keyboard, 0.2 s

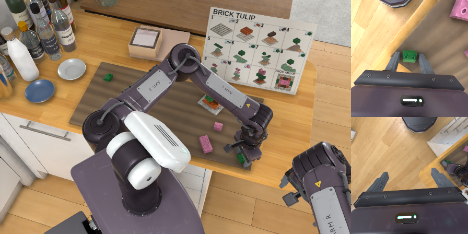R 323 853 286, 0 100 0, -56 0 83, 110. L 254 1148 557, 0 100 0, -36 0 93, 49. Base. Camera 1176, 0 84 54, 100 0 0

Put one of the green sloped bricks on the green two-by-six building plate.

L> x30
